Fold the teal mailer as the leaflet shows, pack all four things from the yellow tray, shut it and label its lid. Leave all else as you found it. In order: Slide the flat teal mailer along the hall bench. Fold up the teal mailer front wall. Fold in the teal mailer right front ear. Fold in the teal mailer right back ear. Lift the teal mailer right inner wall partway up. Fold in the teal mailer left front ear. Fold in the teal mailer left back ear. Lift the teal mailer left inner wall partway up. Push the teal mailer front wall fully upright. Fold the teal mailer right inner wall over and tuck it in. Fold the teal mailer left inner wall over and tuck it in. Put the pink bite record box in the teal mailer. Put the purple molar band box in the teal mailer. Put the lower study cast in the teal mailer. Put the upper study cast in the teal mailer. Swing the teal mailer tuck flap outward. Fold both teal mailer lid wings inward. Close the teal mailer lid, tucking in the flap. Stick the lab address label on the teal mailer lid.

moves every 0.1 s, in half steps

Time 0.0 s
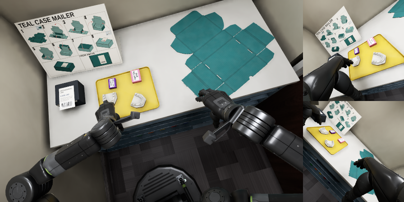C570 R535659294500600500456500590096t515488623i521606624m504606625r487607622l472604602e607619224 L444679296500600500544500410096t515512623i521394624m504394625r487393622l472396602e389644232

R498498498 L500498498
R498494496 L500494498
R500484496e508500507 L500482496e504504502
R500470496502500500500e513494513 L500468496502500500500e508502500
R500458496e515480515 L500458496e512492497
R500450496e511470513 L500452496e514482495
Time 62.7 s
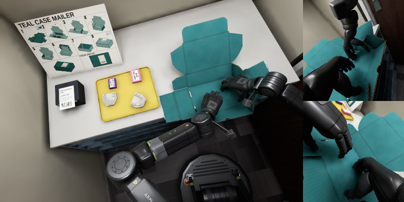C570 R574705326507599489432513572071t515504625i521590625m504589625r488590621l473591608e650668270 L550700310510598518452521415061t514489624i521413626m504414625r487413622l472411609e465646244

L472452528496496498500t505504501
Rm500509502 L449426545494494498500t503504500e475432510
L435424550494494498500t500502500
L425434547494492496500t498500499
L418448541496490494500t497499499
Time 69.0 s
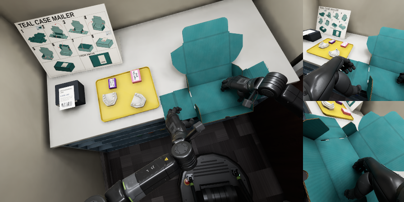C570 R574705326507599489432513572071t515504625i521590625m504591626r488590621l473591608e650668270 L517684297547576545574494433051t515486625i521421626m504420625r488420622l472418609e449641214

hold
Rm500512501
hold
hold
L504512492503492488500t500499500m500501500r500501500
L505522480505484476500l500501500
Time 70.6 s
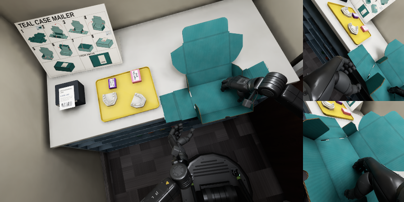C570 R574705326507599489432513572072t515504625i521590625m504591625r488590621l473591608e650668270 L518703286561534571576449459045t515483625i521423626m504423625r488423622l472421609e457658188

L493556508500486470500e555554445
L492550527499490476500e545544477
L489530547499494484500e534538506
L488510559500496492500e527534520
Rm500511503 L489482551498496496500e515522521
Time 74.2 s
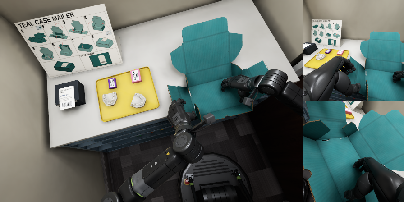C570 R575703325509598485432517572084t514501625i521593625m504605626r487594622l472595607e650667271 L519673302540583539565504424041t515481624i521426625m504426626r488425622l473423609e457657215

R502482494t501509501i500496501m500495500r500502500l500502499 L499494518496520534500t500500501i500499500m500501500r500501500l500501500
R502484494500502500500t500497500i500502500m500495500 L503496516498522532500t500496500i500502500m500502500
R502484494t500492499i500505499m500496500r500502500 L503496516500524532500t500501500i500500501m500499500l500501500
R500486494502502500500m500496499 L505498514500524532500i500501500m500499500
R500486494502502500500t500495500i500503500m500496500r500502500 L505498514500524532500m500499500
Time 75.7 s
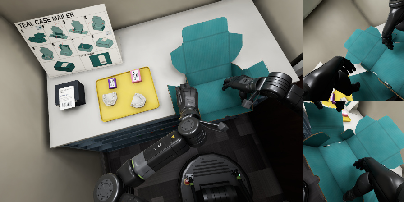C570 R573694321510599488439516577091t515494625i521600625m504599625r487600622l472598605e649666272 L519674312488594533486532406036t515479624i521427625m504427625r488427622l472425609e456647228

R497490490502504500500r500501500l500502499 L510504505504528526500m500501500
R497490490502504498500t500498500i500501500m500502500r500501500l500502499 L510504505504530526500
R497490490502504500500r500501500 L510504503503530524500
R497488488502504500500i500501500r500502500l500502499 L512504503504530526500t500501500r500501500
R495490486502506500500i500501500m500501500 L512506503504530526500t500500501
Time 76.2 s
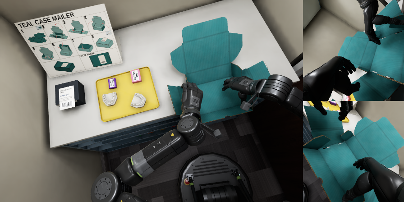C570 R572692319510599489442515580095t515492624i521602625m504602625r487602622l472601604e648667272 L521676314477588541456528415036t515479624i521428625m504428625r488427622l472425609e456645230

R493492486502508500500t500498500i500501500m500502500r500502500 L512506503503530524500
R493494486504508500500i500501500 L512506501503530524500t500499500
R493492484504506498500t500498500i500501500r500501500l500501499 L512506501503532524500
R493492484504506498500m500501500 L514508503503532524500
R493492484502508500500i500501500m500501500r500501500l500502499 L514508503503532524500l500501500
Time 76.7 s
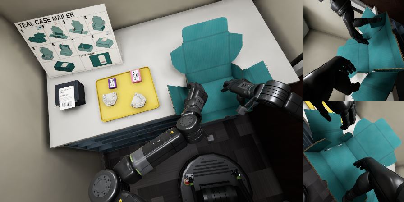C570 R570691316511599491447513584096t515490624i521603625m504604625r487604622l473600604e646668271 L523678316471581551430518431035t515478624i521428625m504428625r488428622l472425609e455642231

R493494484502508500500i500501500m500501500 L516508501503530524500
R493494482504508500500t501499500i500501500m500501500r500502500 L516508501503530524500
R491496481506508500500m500501500 L518508501503532524500e499480514
R489498481504510502500t500499500i500501500m500501500l500501499 L516508501503532524500e497478514
R489498479504510502500m500501500 L516510501503532524500
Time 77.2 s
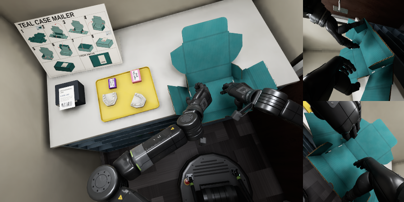C570 R567690313510599493453511587096t515489623i521604625m504605626r487606622l472603603e643669270 L527680317470574560413504451035t515478624i521428625m504428625r488428622l472426609e455638234

R489498479504510500500t500499500i500502500m500501500r500501500 L516512501503532522500
R489496479506510500500m500501500 L518510501503532522500
R489504481506510500500 L516510501503530522500i500501500
R493540488e501512486 L512508501503518516500m500501500
R498576496e513518477 L506506502502508506500
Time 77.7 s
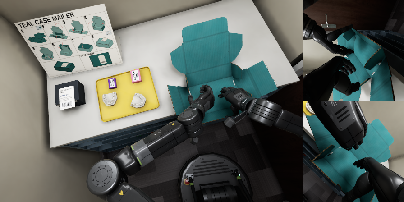C570 R564693308509599497461507592096t515488623i521604625m504606626r487607622l473601604e640672268 L530683318474566570404487477035t515478624i521429625m504428625r488428622l472426609e456635238

R504584502 L500506504
R504568502 L498506504502500500500
R504546500500498502500 L500504504
R506530498500492502500 L500504502504500502500r500501500l500501500
R512522499498480500500 L500504504t500499500
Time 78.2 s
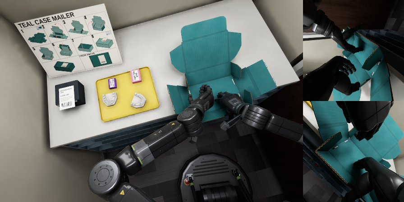C570 R564706308508600498459505591096t515487623i521604625m503606625r487607622l473601604e644675263 L530684319474564572404486477034t515478624i521429625m504429625r488428622l472426609e456636238

R516520503496470498500 L498508506
R519518509494466496500i500502499m503501501 L499506510502500500500
R519516511494464496500 L499508510
R517516511492464496500t499501500 L498506508502500500500
R517516511492464494500i500503499m503504502 L498508506
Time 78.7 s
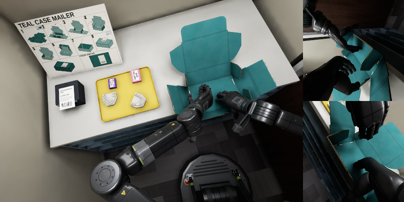C570 R567707311508600503436503576096t516487623i521603625m503604624r487607622l473601604e652672265 L530686321474563573404486477033t515477624i521429625m504429625r488429622l472427609e457637238

R515516513492464494500i500504498 L498508506502500500500
R515518513492464494500t499501500i500504498m503506501 L496508508
R513518515492464496500i500502499 L496506508502500502500
R513518515494464494500 L498506508
R511518515494464494500t499501500i500503499m502505501 L498508508502502500500
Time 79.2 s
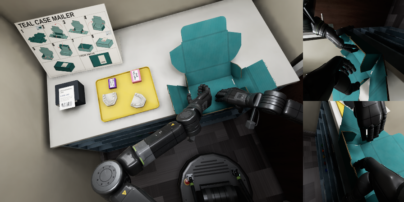C570 R569707314507600505417503556096t515488623i521603625m505605625r487607622l473601604e658667268 L529688322473562574404486477033t515477624i521429625m504429625r488429622l472427609e457638238

R511518513494466494500 L498506508502502500500
R509518509494476494500m501506501 L498504504
L498502502
Rt500502500
Rt500503500
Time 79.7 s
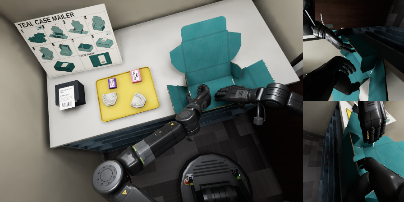C570 R571707317506600507408502540096t515490623i521605624m505609625r487607622l473601604e660664270 L529689323474561575403486478033t515477624i521429625m504429625r488429622l472427609e457639238

Rm500502500
Rm499500500
Rm499498501
Rm499496502 L500498500
Rm499495502
Rm499493502 L500498500
Rm499492502
Rm499492502
Ri501502499m499491502
Rt500501500m500490502
Rm500489502 L498506508504500502500r500503500l500503500
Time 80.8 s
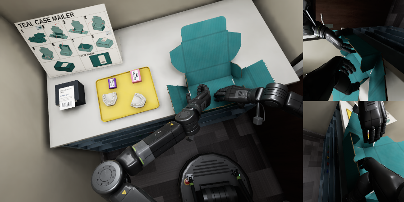C570 R570707316505600506408502539096t515492623i521604625m504611624r487607622l473602604e659664270 L528689323474561575404486478033t515477624i521429625m504429625r488429622l472427609e457639237

L491518523508500502500t500495500i500503500m500501500
Ri501504499m500488503 L484530535512500503500t500499500i500502500r500502500l500502500
Rt500500501m500488503 L482532541514500503500t500496500i500505500m500505500r500504500l500504500
Ri501504499m500487503 L484532541516502505500t500496500i500505500r500505500l500505500
Rm500486503 L486532541518502505500i500505500m500505500r500505500l500505500
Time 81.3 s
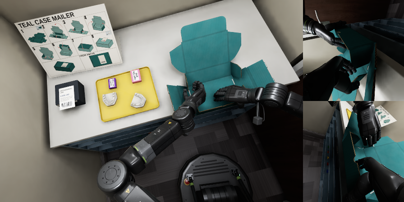C570 R570707317505600506408502539096t515491623i522607624m504610624r487607622l473602604e659664270 L525694330473554580404486476027t515474624i521433625m504432625r488433622l472431609e460645237

Ri499499500 L488526535514502503500t500496500i500504500m500505500
Rm500485503 L495514518508502502500t500497499i500502499m500501500
Ri499500500m500484503 Lt499500500i500501500m500501500
Lt500498500i500502500m500501500
Ri500503499m500484503 Lt500493498i500504499m500502499r500505500l501505500
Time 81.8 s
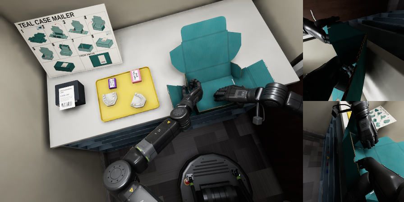C570 R570707317505600507408502539096t516492623i521605625m504609625r487607622l473602604e659664270 L523699336473546585404487477017t515469624i521438625m504437625r488437622l472435609e462649237

Rm500483503 L500498500t500497500i500503500m500504500
Ri500501500 Lt500498500i500504500m500504500r500506500l500505500
Rm500482503 Lm500504501r500506500l500505500
Lt500498501i500504500m500505500r500505500l500505500
Rm500482503 Li500504500m500505500r500505500l500505500
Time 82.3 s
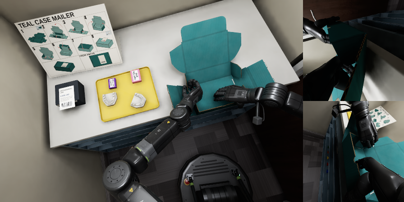C570 R570707317505600507408502539096t516492623i521606624m504607625r487607622l473602603e659664270 L523699336473546584404487477007t515465624i521444625m504442625r488446622l472443609e462649237

Lt500497500i500504500m500505500l500504500
Lt500495500i500505500m500505500
Lt500497499i500501499m500500499r500503500l500503500
Rm501489502 Lt501491497i500504498m500500499
Rm500491502 Lt502485494i499508496m500501498
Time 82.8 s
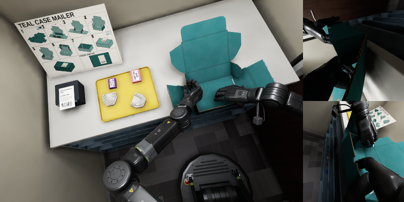C570 R570707317505600507408502539096t516492624i521606624m504600626r487607622l473603603e659664270 L523698335473546585404487477002t515463625i521446626m504447625r488450622l472448609e462649237

Rm500494502 Lt502484494i499510496m500503499
Rm500496501 L504502496498500500500i499511496m500504499r500501499
Rm500497501 L507504488496498500500t501486495r500503498
Rm500499501 L511508481494498500500
R508518498m500500502 L513512479494500498500r500502499
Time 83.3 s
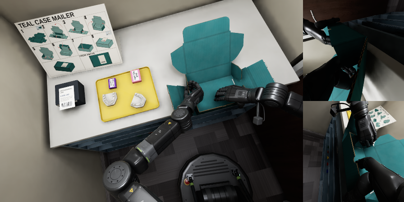C570 R570707317505600507408502539096t516492624i521606624m504600625r487607622l473603603e659664270 L524699334473548583404486476000t515461624i521447625m504449624r487452621l472449609e462649236

Rm500501502 L513514479494500498500
Rm499502502 L511518481494498498500
Rm499503501 L509520483492498498500
Rm499504501 L507522486492498496500
Rm499505501 L503522488
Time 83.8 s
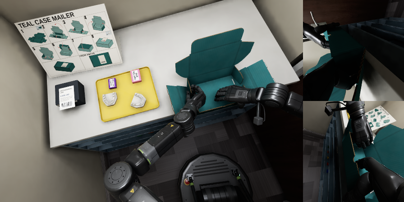C570 R570707316505600507408502539096t516492624i521606624m504601626r487607622l473603603e659664270 L527703329473553581404486477000t515462624i521448625m504449624r487451621l472449609e462650236

Rm499506501
Rm499506501
Rm499507500 L498514494
Rm499508500
hold
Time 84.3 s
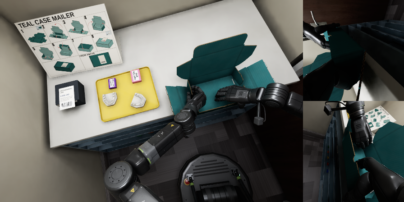C570 R571707316505600507408502539096t516492624i521606624m504602626r487607622l473603603e660664270 L527704329473555579404487476000t515462624i521448625m504449624r487451621l472449609e462649236

Rm499509500
Rm498510500e482516493
Re469536478
Rt499498500m498511499e458548469
Rt499496500e452550463
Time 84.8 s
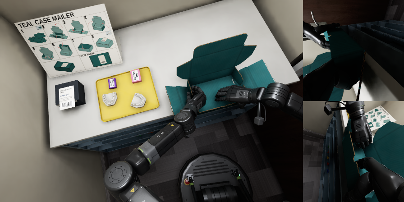C570 R571707316505600506408502539096t516491624i521606624m504604626r487607622l472603603e656670266 L527704329473555579404486476000t515462624i521448625m504449624r487451621l472449609e462649236

Rm498511499e448546463
Rm498511499e442544461 L498512496504502502500
Re442538465
Rm500504500e454524477
Rm500501500 Lt503484494i499508497r501501500
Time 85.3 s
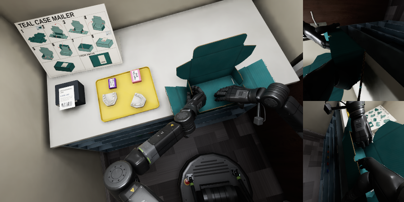C570 R571707316505600506408502540096t515488623i521606624m502614624r487607622l472603603e645680256 L527704329473555579404486477000t515462624i521448625m504449624r487452621l472449609e462649237

Ri500499500m501498501
Rm501497501
Rm502496502
Rm502494502
R500504500494502492500i501500500m502493502
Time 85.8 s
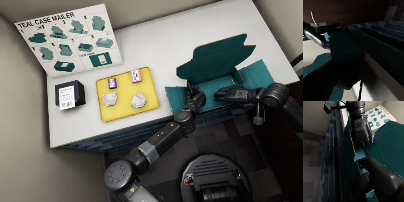C570 R571707316506600506408503540096t515488623i521606624m503613624r487607622l472603603e645680256 L527704329473556579404486477000t515462624i520447625m504449624r488451622l472449609e462649237

R496488500494506492500m502492503
R496456500496506492500m502491503
R498418498498504494500m502491502
R508400496498500500500t500502501i499498501m500496500r501498500l499500500
R524410497496498504500m499500499
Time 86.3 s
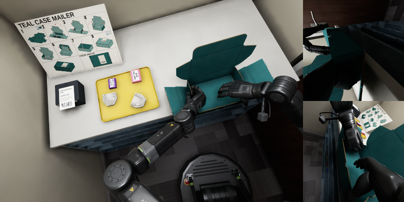C570 R571692316508600504410506543096t515489623i521605624m505603626r488606622l472602604e643677261 L527704329473556579404486477000t515461624i520447625m504449624r488451622l472449609e462649237

R540432500496496508500t500504501i499496501m499499499r500495500l500499501
R548456503497496510500t500506502i500494502m500500499
R555474507497494512500t500502501i500496501r500499500l500498501
R557484509499494512500t500503501r500497500
R560488506501492514500t500512502i500494501m500497500r500495500l500496502
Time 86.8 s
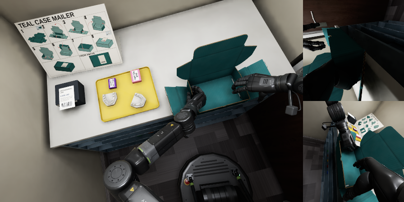C570 R584683317498600502408497538092t515494625i521599626m504603625r488601622l472600605e651675262 L527704329473556579404486477000t515461624i520447625m504449624r488451622l472449609e462649237

R564494502505488518500t500501500i500500499m500498500r500499500l500501500e550508469
R564498500511482519500t500500499i500498499m500495500r500496500l500499501e552510461
R558502498517476517500t500497498i500499499m500495500r500496500l500497501e548508461
R548502499521472515500t500501499i500497500m500495500l500496502
R542504497521470515500t500502500i500499500m500499500r500498500l500498501
